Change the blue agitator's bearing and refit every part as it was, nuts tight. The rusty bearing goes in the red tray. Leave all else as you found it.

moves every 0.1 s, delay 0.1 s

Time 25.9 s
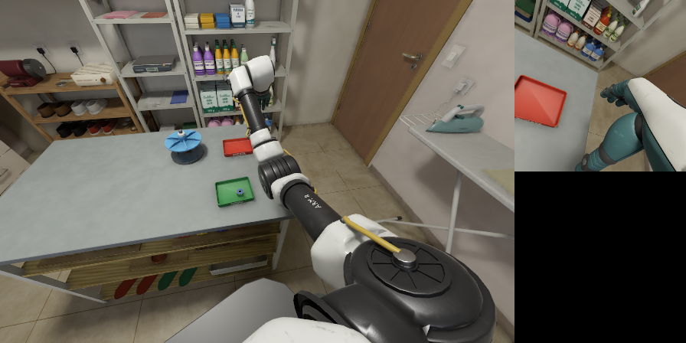C547 R499592417500600499503501600096t515488623i521606624m504606625r487607622l472604602e517584325 E467545

B545528536
B544528536
B543527535
B540525533
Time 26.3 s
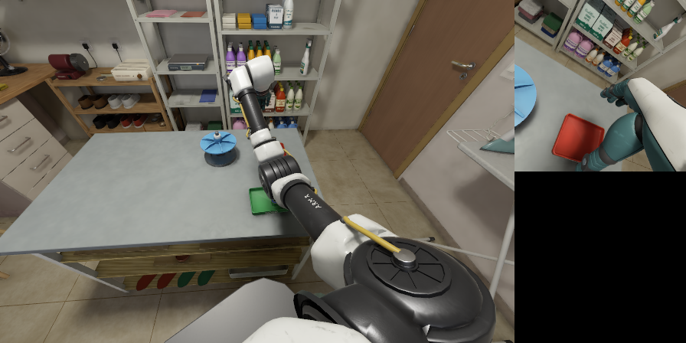C547 R499592417500600499503501600096t515488623i521606624m504606625r487607622l472604602e518584324 E467545

B537523530
B533520527
B528517523
B522514518
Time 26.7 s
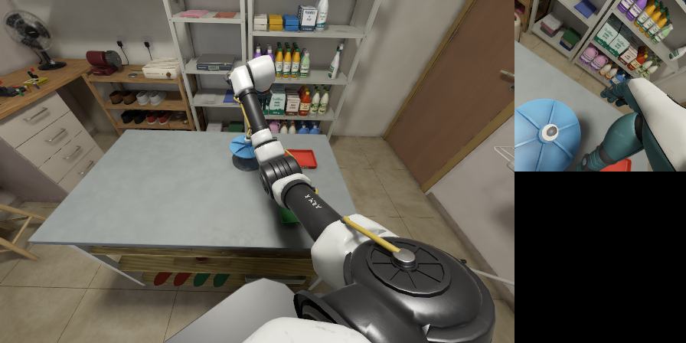C547 R500591417500600500503500600096t515488623i521606624m504606625r487607622l472604602e518584325 E467545

B516510512
B509505507
hold
hold
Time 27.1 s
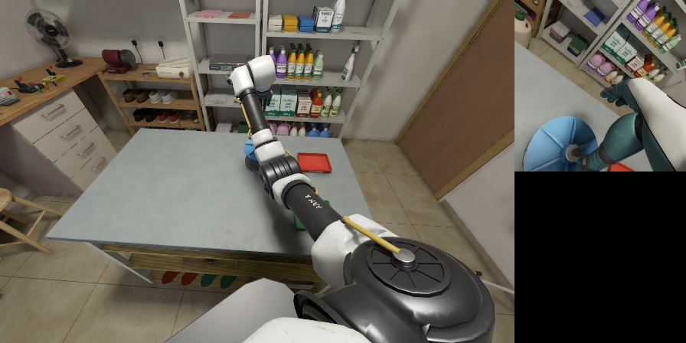C547 R500591417500600500503500600096t515488623i521606624m504606625r487607622l472604602e517584326 E467545

hold
hold
hold
hold
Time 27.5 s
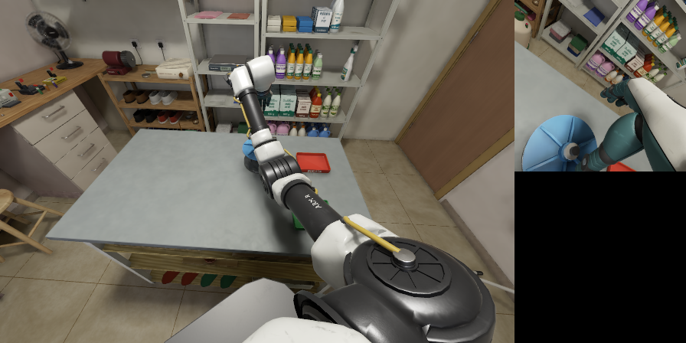C547 R499592417500600499503501600096t515488623i521606624m504606625r487607622l472604602e514584327 E467545

hold
hold
hold
hold
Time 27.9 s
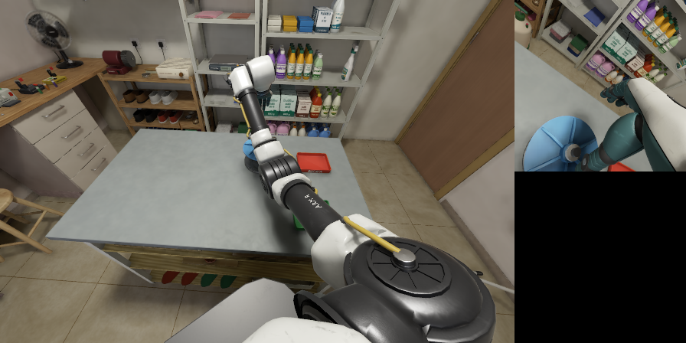C547 R499591417500600500503500600096t515488623i521606624m504606625r487607622l472604602e514584326 E467545

hold
Rm500499500
Ri498500500m500488501r500494501l500499500
Ri496500500m500457488r500467498l502482507
Ri495500500m501442464r502438474l505451500
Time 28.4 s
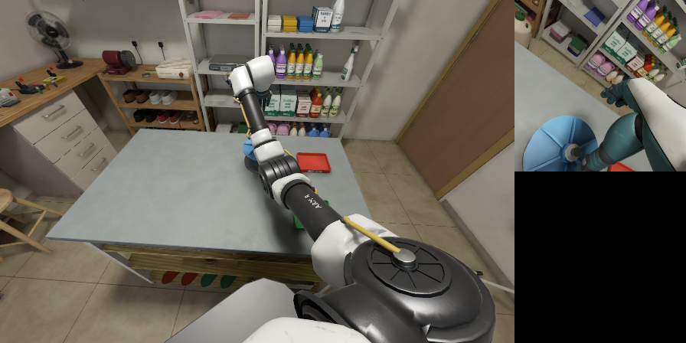C547 R499592417500600500503500600096t515488623i520606624m504598626r487603622l472603603e514584326 E467545

Rm502456455r502445453l507438474
Ri498500500m502480465r503469452l505456455
Rm501495485r501493472l503484459
Rm501498493r500499491l500499480
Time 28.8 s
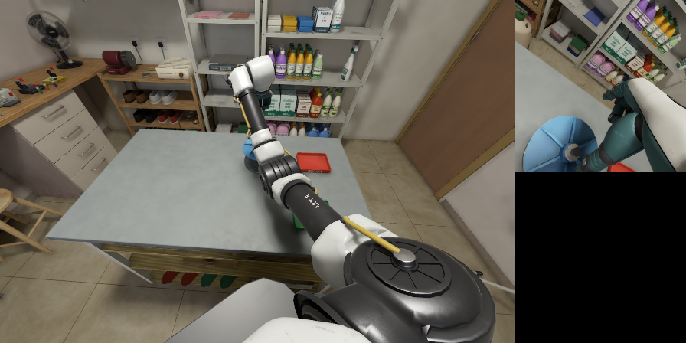C547 R499591417500600500503500600071t515488623i516605624m506544580r490540574l478538572e514584326 E467545

Rm500500495r500500498
R500495498t500510501i500490501m500500497r500501496l501501498
R501489496500502500500t500512501i500489501
R503489495500506500500t500514501i500486501
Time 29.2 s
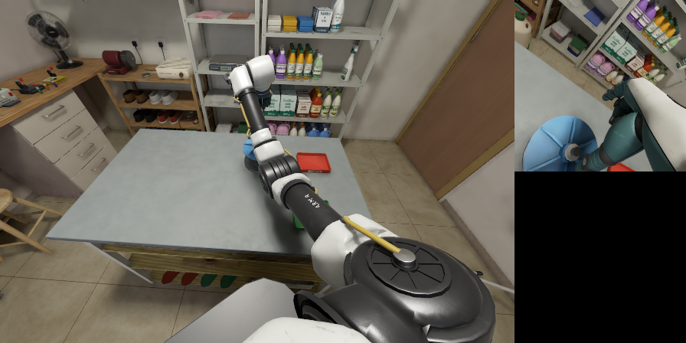C547 R499591417500600499503501600063t515493624i515599625m506543575r490540568l479539560e514584326 E467545

R504500493500512500500t500512500i500487500
R505511492500517500500t500513500i500487500
R505517491500520500500t500513500i500488500
R506517492500520500500t500512500i500489500
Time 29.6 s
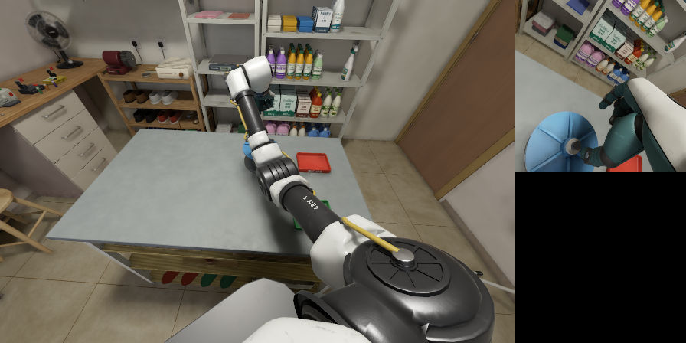C547 R501592415499600500522501598038t515509624i516583625m506543575r490540567l479539560e513585326 E467545

R505517492500520499500t500509500i500495500
R506516492500520499500t500502500i500496500
R505516491501520499500t500502500
R505516491501520500500i500496500m500500499l500500499
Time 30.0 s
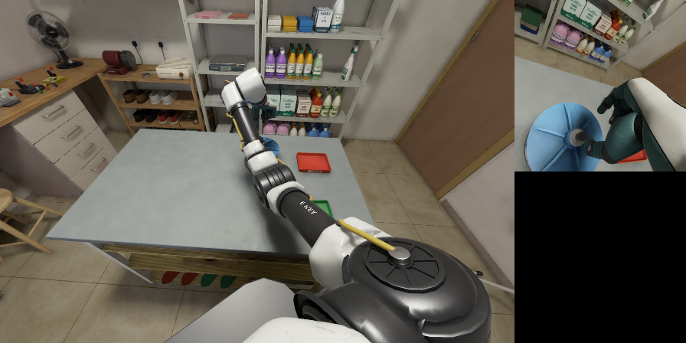C547 R504600412500600500548500588025t515518624i516575625m506543575r490540567l479539560e511589323 E467545

R505516492500520500500t501513497i501486497m500500497r500500497l500500498
R505513493500517500500t500505499i500495499m500500499r500500499l500500499
R504510494500513499500t499499500i499504500m500500501l500500501
R502506496500508500500i499508502r500500501
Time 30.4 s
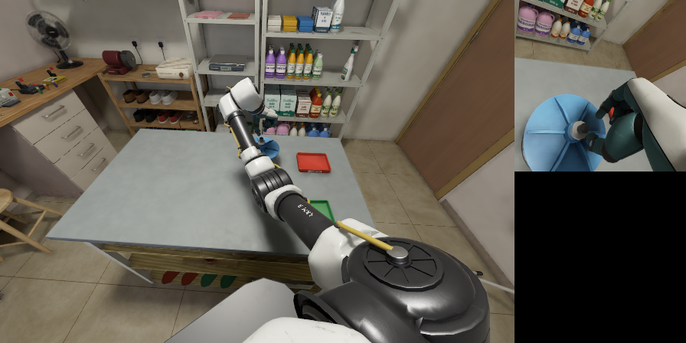C547 R506606410500600500569500573013t516526623i516566624m506543573r490540565l479539559e510591321 E467545

R500501498500504500500
hold
hold
R500498498
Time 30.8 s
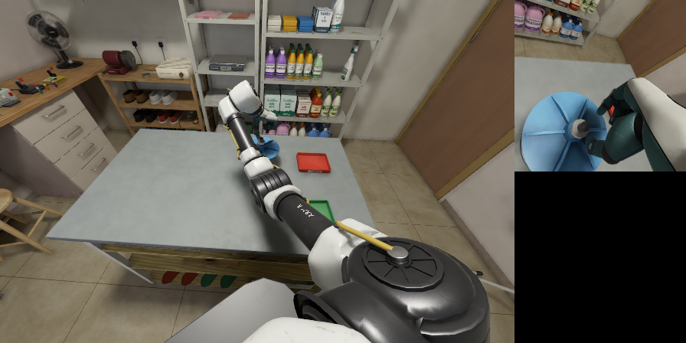C547 R506608410500600500573500569022t515521624i515573626m506543574r490540566l478539560e509591321 E467545

Rt501505501i500494500
hold
R499499499t500505500i500494500
R499499500t500504499i500495499
R498499500t500502500i500498500
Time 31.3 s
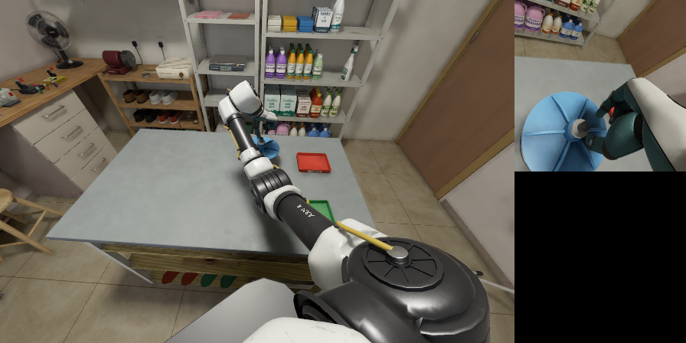C547 R506608410500600500573500569014t515526625i515567626m506543574r490540566l478539560e509591321 E467545

Rt500501500
R499499499
R499499500
R499499500
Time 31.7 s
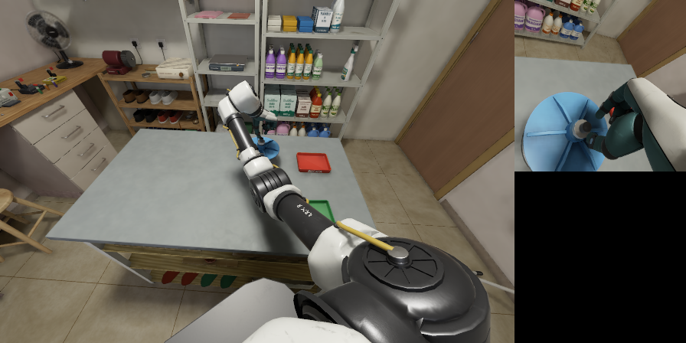C547 R506608410500600500572500569012t515528624i515566626m506543574r490540566l478539560e509590321 E467545

R499499500
R499500499
R499503499
R499507499
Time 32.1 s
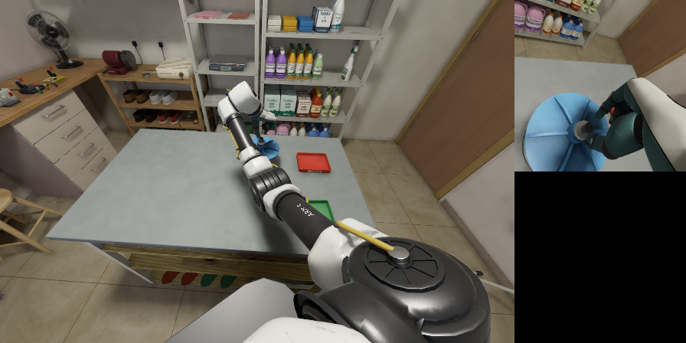C547 R505609411500600500572500569012t515528624i515566626m506543574r490540566l478539560e508590321 E467545

R500511499
R500513499
R500509499
hold
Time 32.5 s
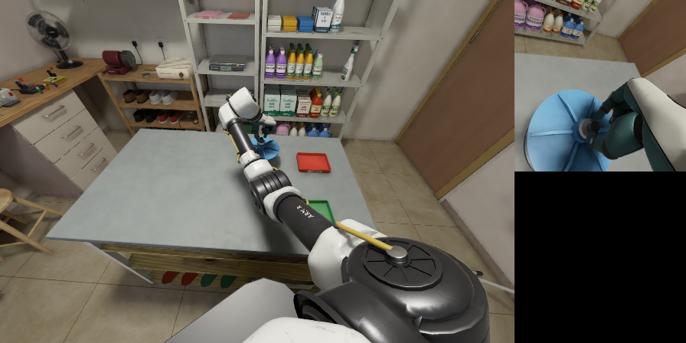C547 R505614411500600500572500569012t515528624i515566626m506543574r490540566l478539560e509592320 E467545

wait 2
Rt500505500i500494500
hold
Rt500505500i501493500
Rt499500500i501493500
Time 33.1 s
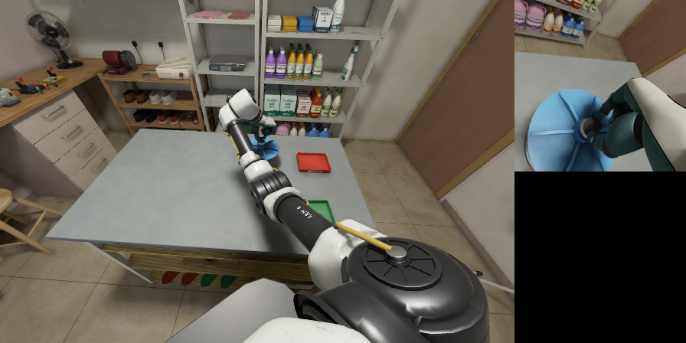C547 R505615411500600500572500569007t515531625i515562626m506543574r490540566l478539560e509592320 E467545

Rt500499500i501493500
Rt501514496i502486495m500500499r500500499l500500499
Rt503530488i505473486m500500497r500500497l501500497
Rt505542478i508463475
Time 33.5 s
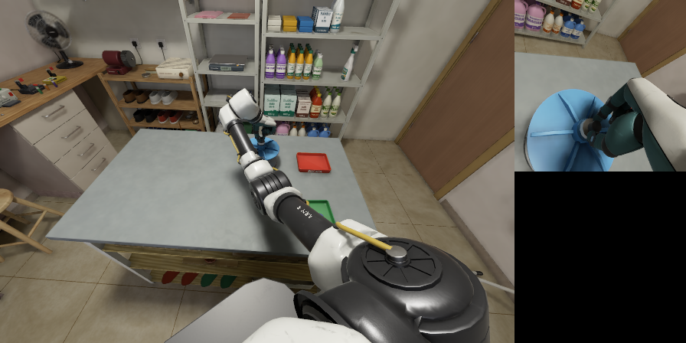C547 R505615411500600500573500569004t515531625i516557627m506543574r490540566l478539560e509592320 E467545

Ri508464477m500500497r500500497l501501497
Rt505541479i508463477m500500497r500500497l501500498
Rt505540479m500500497l500500498
Rm500500497r500500497l500500498
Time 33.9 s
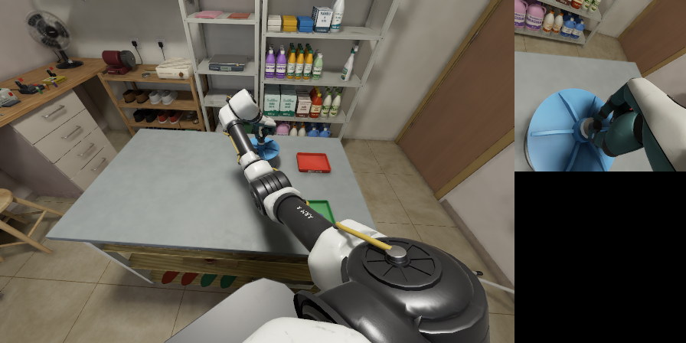C547 R505615411500600500573500569002t515533624i516557625m506544570r490540562l479540556e509592320 E467545

R499495498
R499492498m500500497r500501497l500501498
R500489498
R500488498t507540479m500500497r500501498l500501498
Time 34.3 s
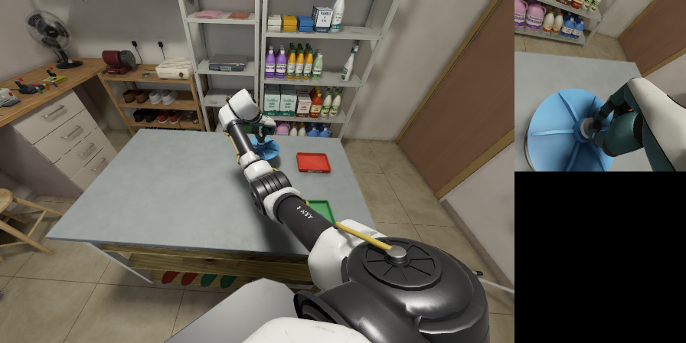C547 R505614411500600500573500569001t514534624i516557625m506544567r490540559l478540554e509592320 E467545

R500490498
R500489498t513539480m500501498r500501499l500501498
R500491499
R500494499t517538480m500501498r500501499
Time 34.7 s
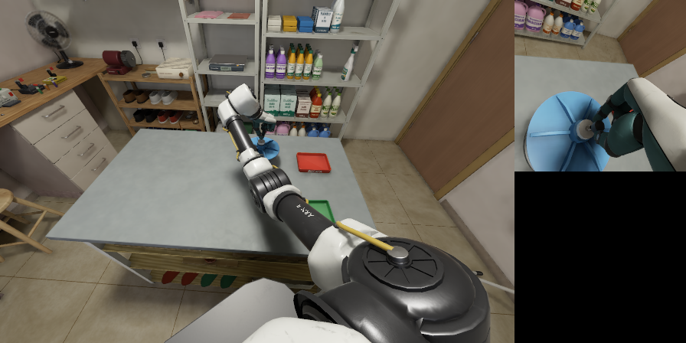C547 R505610411500600500572500569000t506536623i517556625m506544564r490541557l478541552e508590321 E467545

hold
Rt518538480r499501499
hold
B500500501
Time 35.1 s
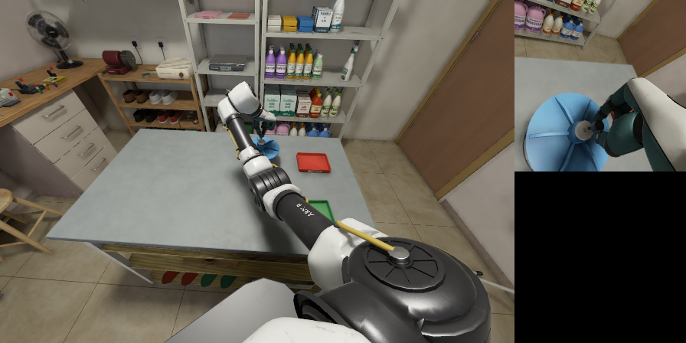C547 R505609411500600500572500569000t508535623i517556625m506545562r490542556l478542551e508590321 E467545

B499499510
B497496526
B495493543
B493492552
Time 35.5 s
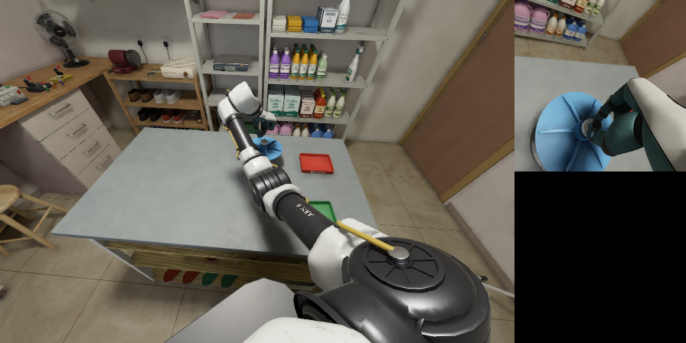C547 R505609411500600500572500569002t519534624i516557625m507545562r489543556l478542551e509590321 E467545

Rt500538479 B493492551
B495494539
Rt492534482i509463477 B498497520
hold
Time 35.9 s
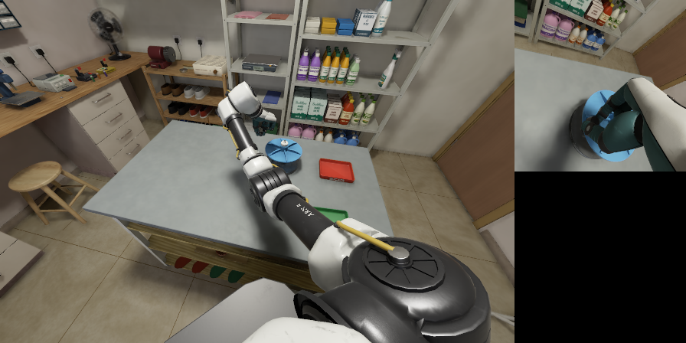C547 R505609411500600500572500569000t530538622i516557625m507545562r489543556l478542551e508590321 E467545

Rt489533483i509462476
hold
Rt487533483
hold
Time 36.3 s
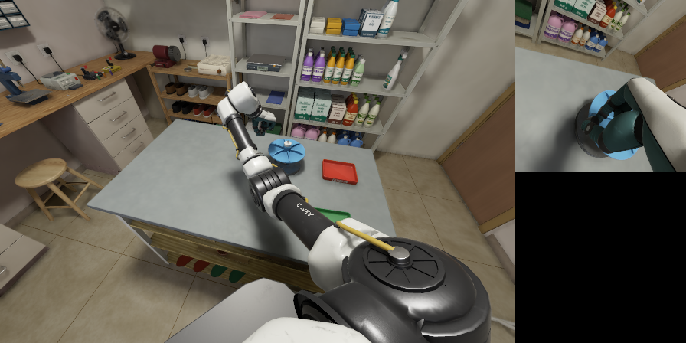C547 R505609411500600500572500569000t530538622i516557625m507545562r489543556l478542551e508590321 E467545

hold
Rt490534482i509460475
hold
hold
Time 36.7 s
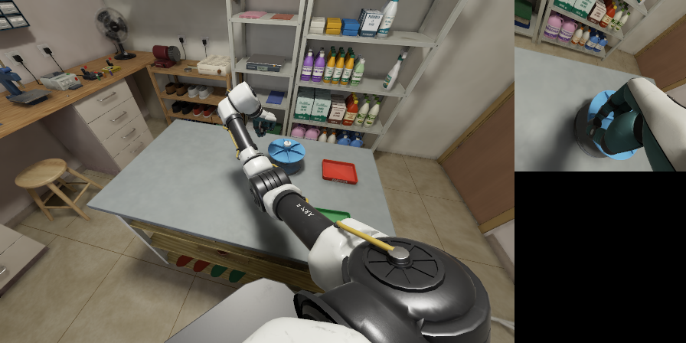C547 R505609411500600500572500569001t518536624i516559626m507545562r489543556l478542551e508590321 E467545

R498492499t506531485i508461477
R496490499500499500500t514522492i505469484
R491505500500496500500t522516497i502490496
R487527502500492500500t508499503i497513511
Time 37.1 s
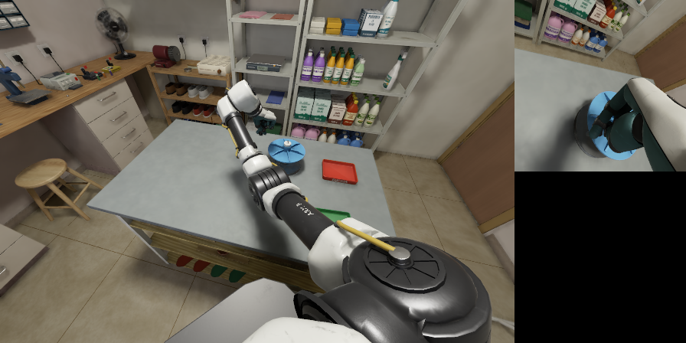C547 R504608411500600500572500569000t508556615i522526609m507546562r489543556l478542551e508589322 E467545

R484542503500490500500t507497503i497513509r500501500
R486537502500491500500t506486508i496521511m500498512r501498510l501497509
R491520500t505484508
Rt505486506r500498508
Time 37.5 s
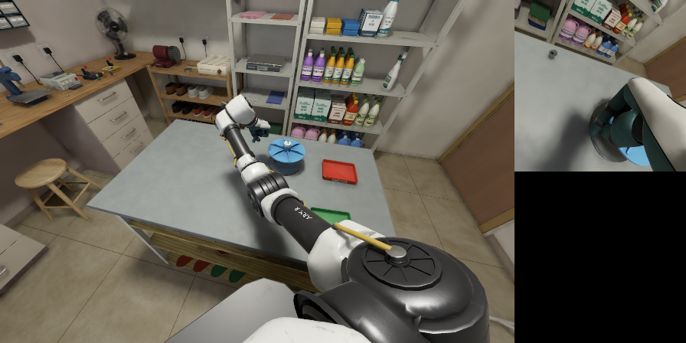C547 R499621412500600499564500577000t510553618i520534617m506545565r490542558l478541552e507593319 E467545

Rt506491504
Rt507494503i498512505
Rt507496502i499511504m500500498r500500498l500501498
Rt506496502i499510504m500500497r500500497l501500497
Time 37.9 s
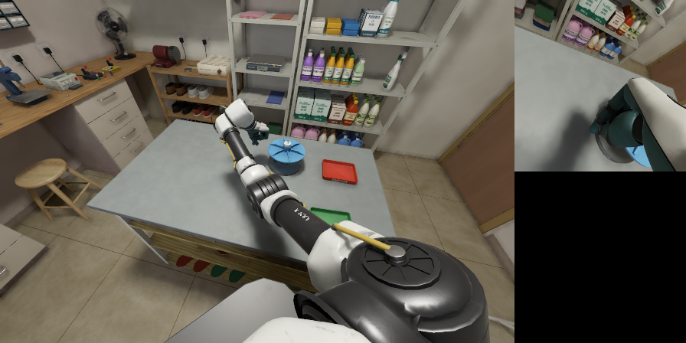C547 R498623413500600500563500578000t508550621i519539620m507544574r490540566l479539560e507593318 E467545

Rm500500497r500500497l501500497
Rt505495502i500509505m500500497r500500497l500500498
Rm500500497r500501498l500501498
Rm500500497
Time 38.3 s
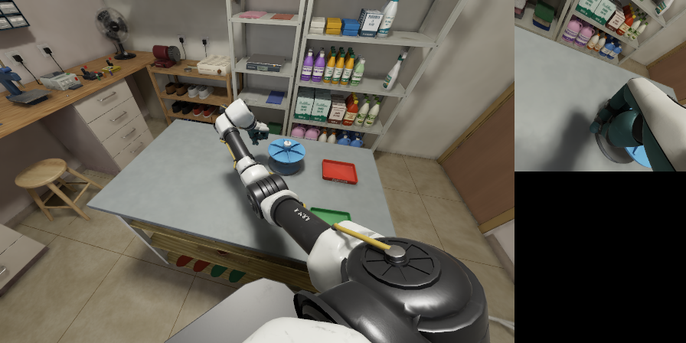C547 R498623413500600500563500578000t508550620i519540620m506544571r490540562l479539556e507593318 E467545

Rt504495502i501508503r500501499
hold
hold
Ri501506503
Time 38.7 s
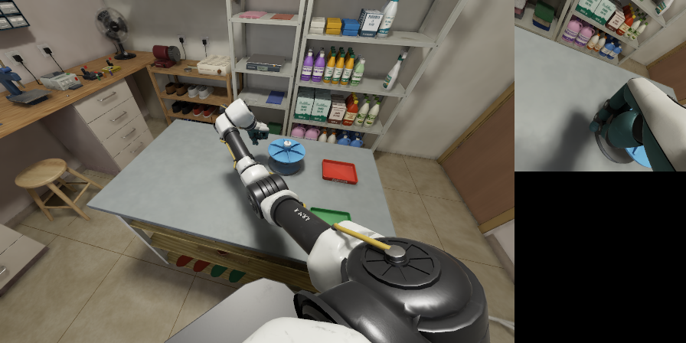C547 R498623413500600500563500578000t509549621i520542622m506544569r490541561l479540555e507593318 E467545

Rt503496501i501506503
hold
Rt502496501
hold
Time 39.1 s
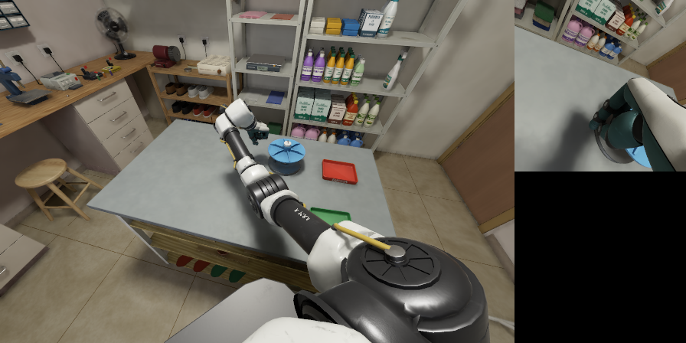C547 R498623413500600500563500578000t509549620i520545624m506544568r490541561l479540555e507593318 E467545

hold
Ri501504502
hold
hold
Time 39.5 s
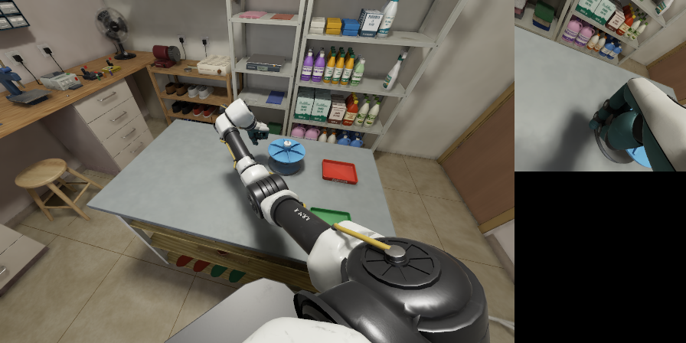C547 R498623413500600500563500578000t509548620i521546624m506544568r490541561l479540555e507593318 E467545

Rt502499501i501501500
hold
hold
Ri500504501m500500501
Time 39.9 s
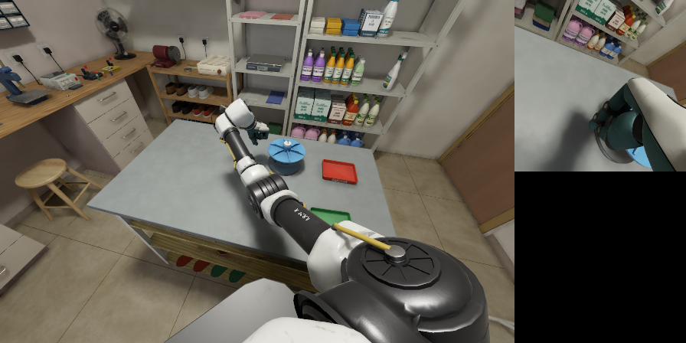C547 R498623413500600500563500578000t509547621i521545624m506544568r490541561l479540555e507593318 E467545

Rt502499501r500500501l500500501
hold
Rm500500501r500500501
Rt502499501m500500502r500500501l501499501
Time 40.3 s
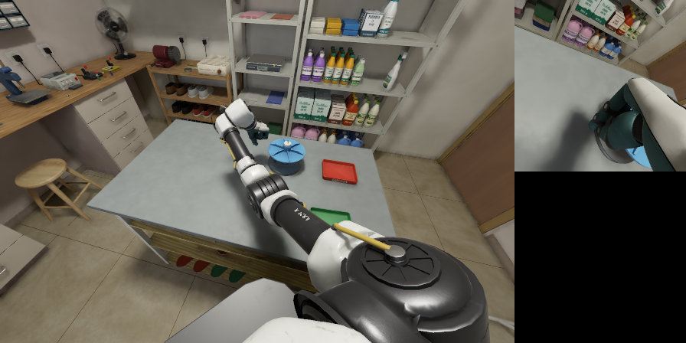C547 R498623413500600500563500578000t509546622i521545624m506544570r490541562l479540556e507593318 E467545

Rr500500502
Rl500499501
Rt502499501i501505502m500500501l500500501
Rt502498501r500500501l500500501
Rm500500502l500500501
Ri500503501r500499501l500500501
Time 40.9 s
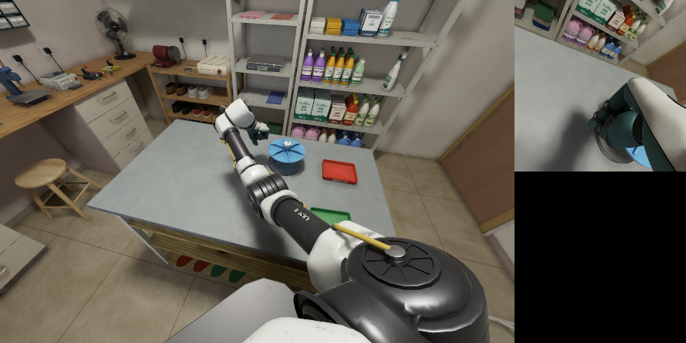C547 R498623413500600500563500578000t509546622i521548625m506544572r490541564l479539558e507593318 E467545

Rt501500500i500501500
Ri500499500m500500499r500500499l501500500
Rt501502499i500498499m500500497r500501498l501500498
R499496498t502501500i501498500r500500498
R499488498t502493501i500504501m500500499r499500500l500500499
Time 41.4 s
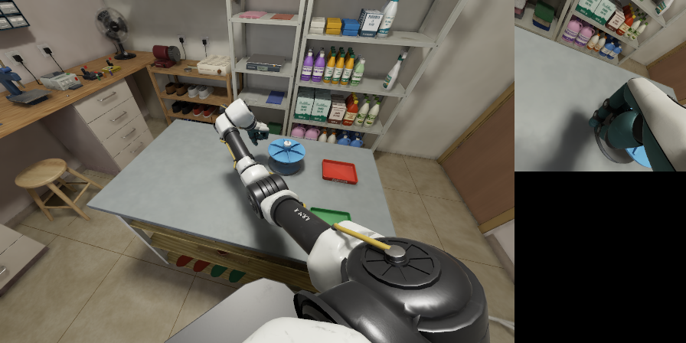C547 R498623413500600500563500578000t509546622i522548625m506544572r490541564l479539558e507593318 E467545

R501479498t502480502i499516503m500499502r500500502l500500502
R509470497500502500500t501474501i498526502m500500504r500500502
R517468495500505500500t501479501i498525502m500500503r500500502
R527475494500511500500t501488500i498517499l500500501
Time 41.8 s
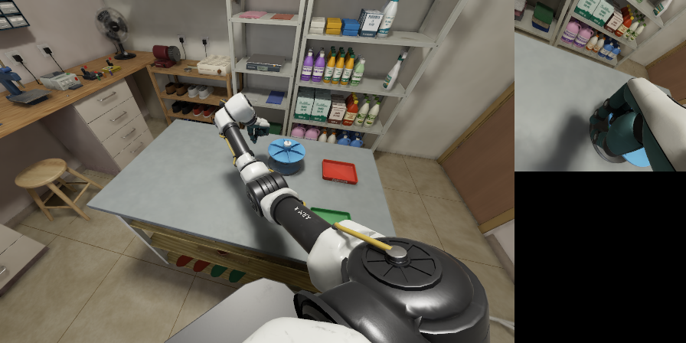C547 R499616412500600500563500577006t511530624i521560628m506543573r490541565l479539558e507592319 E467545

R533487493500515500500t502495500i498507498r500500501
R537495492500518500500i498502498
R536498492500518500500i498500499
R536499492500518499500t501500501i497500500
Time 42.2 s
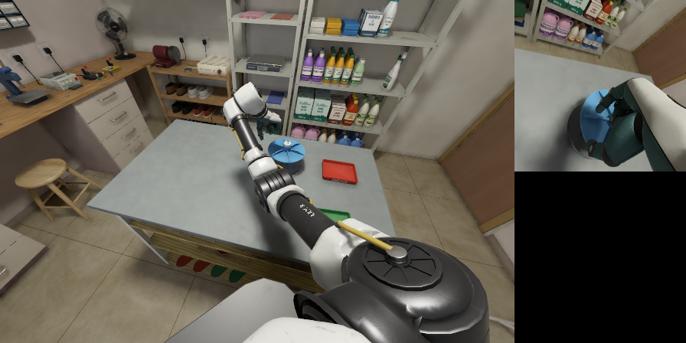C547 R512610410500600500577500564026t513518623i518575626m506544574r490540566l479539559e512591322 E467545

R537500492500518499500i498500500
R535501492500518500500
R532501493500516500500t501500500
R525501494500512500500i499500500
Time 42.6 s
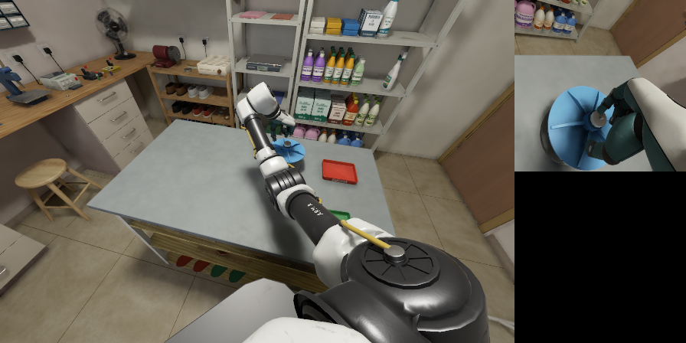C547 R526611408500600500590500543026t514518624i516575626m506544574r490540566l479539559e519592323 E467545

R517500495500508500500t501500500
R507498496500504500500
R502498497
hold
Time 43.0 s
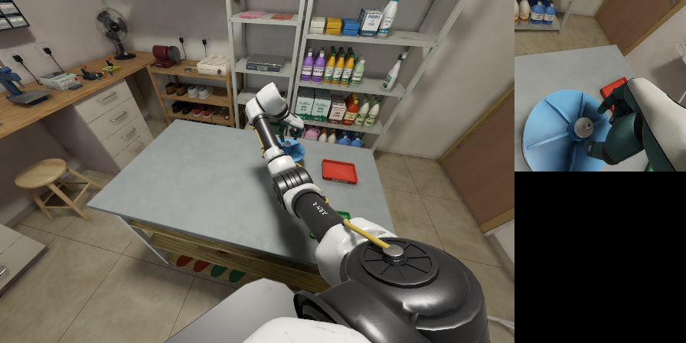C547 R534611406500600500595500531026t514518624i515576626m506544574r490540566l479539559e523592324 E467545

hold
R500498499500501499500t500501500i500498500
R500500500500503499500t501504500i501495499
R499502500500505500500t501508499i501491498m500500498r500500498l500500498
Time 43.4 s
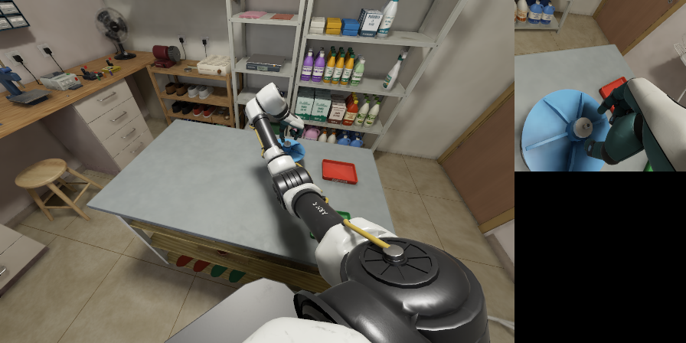C547 R534612406500600500595500530025t515519624i515575626m506544574r490540566l479539559e523592324 E467545

R498506500500509500500t500501500i500499500m500500501r500500501l501500500
R498508501500512500500m500500501r500500501l500500501
R498508502500512500500i499504501r500500501
R498507501501510500500
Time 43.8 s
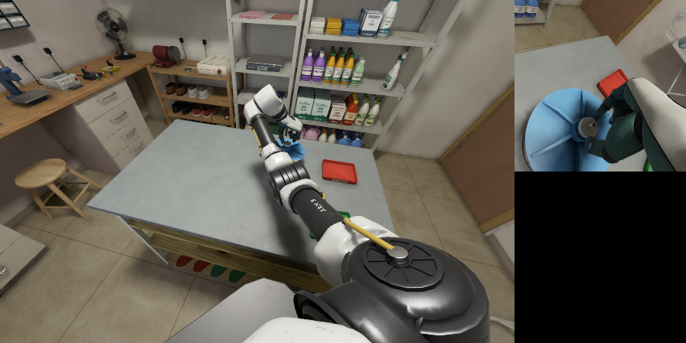C547 R534615407500600499599500517021t515521624i515572625m507544574r490540566l479539559e521589325 E467545

R499507500501507500500
R500507499
R500504499500501500500
hold
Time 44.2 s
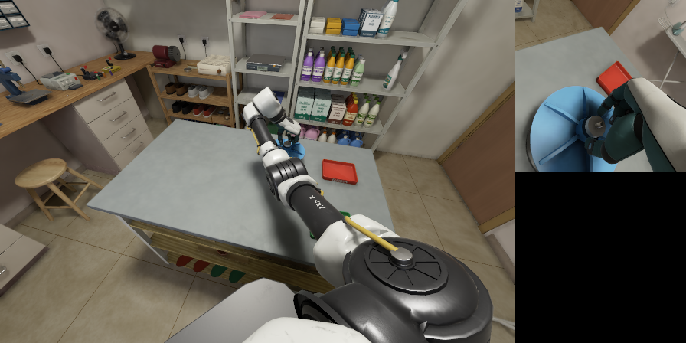C547 R533618408500600500600500509023t515520624i515573626m507544574r490540566l478539560e519586327 E467545

hold
hold
Rt500513500i500488500
R500498498500498500500
R500498498500495500500t500512500i501488500
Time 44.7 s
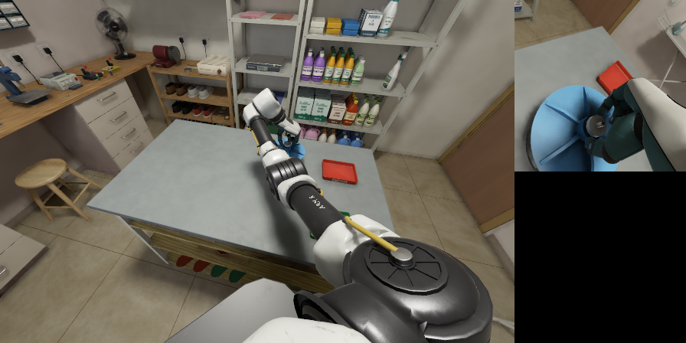C547 R533619408500600500600500509019t515523624i515571626m507544574r490540566l478539560e519586327 E467545

R500498498500490500500t501506498i502493498m500500499l501500499
R500499498500480500500t502516494i503483493m500500497r500500497l501500497
R501499499500468500500t502526490i504474489
R501498499500455500500t501527490m500500497r500500497l501500497
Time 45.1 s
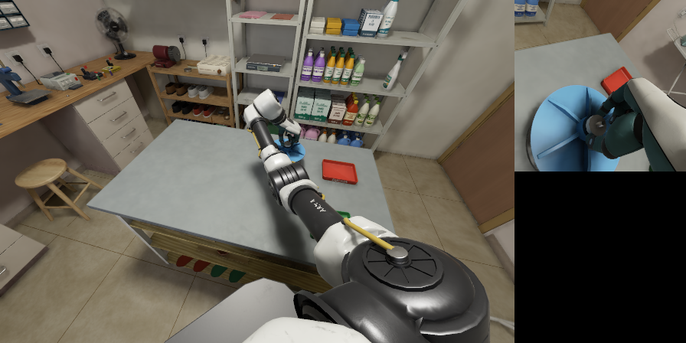C547 R533619408500600500597500524014t516526625i515567626m507544573r490540565l479539559e521591324 E467545

R500497499500446500500t501528490i504475490m500500497r500500497l501500497
R500497499501441500500m500500497r500500497
R501497499501440500500m500500497r500500497l500500498
R500497499500440500500t501527491m500500497r500500497l500500498
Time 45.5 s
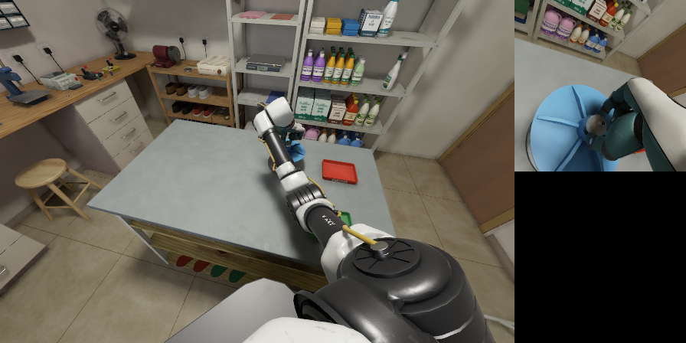C547 R533619408500600500560500580013t516527624i515565625m507544569r490540561l479539555e537603317 E467545

R500497500500441500500
R500497500500442501500t500527490m500500497r500501497l500501498
R500497499500445501500
R500497499500448501500t499527490m500500497
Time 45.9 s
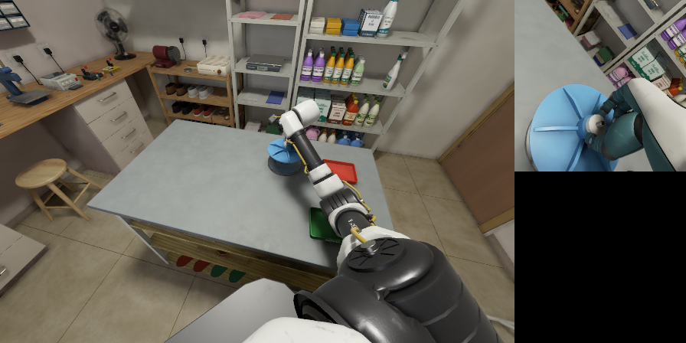C547 R533619408501600500481501598013t517527624i515565625m507544566r491540558l479540553e560601314 E467545

R500497500500451501500i505474490m500501498r499501499l500501499
R500497500500453501500
R500497500499456501500
R500497500499459501500t499526491r500502499l500501499
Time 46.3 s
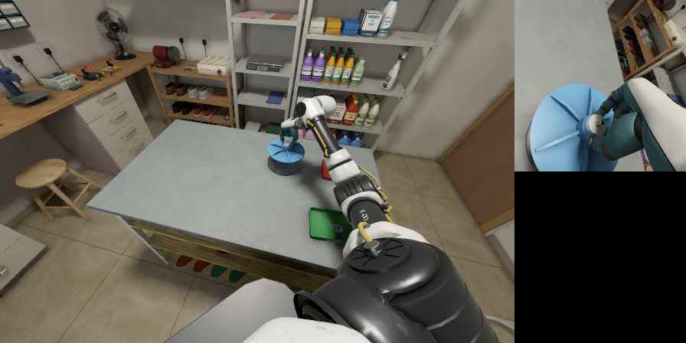C547 R533619408501600500423501564013t517527624i517566625m507545563r490541557l478541551e564592319 E467545

R499497499500466501500
R499497498500480501500
hold
hold
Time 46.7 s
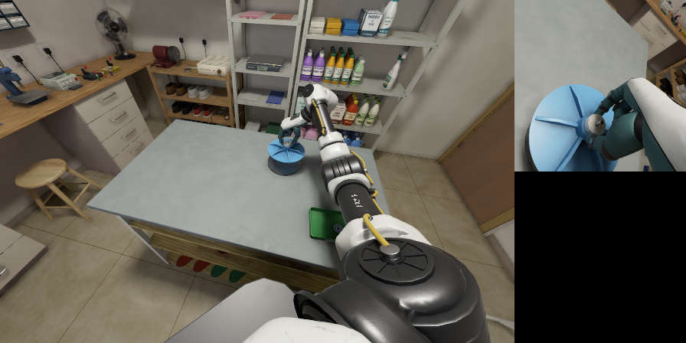C547 R533619408500600500403500523013t516527624i518566625m507545563r490543556l478542550e554583327 E467545

R500497498500504500500t500523493i501477492
R500497498500510500500t500510498i500490498
R500497499500521500500t500499500i500501500
R500498499500532500500t500498500i501503500
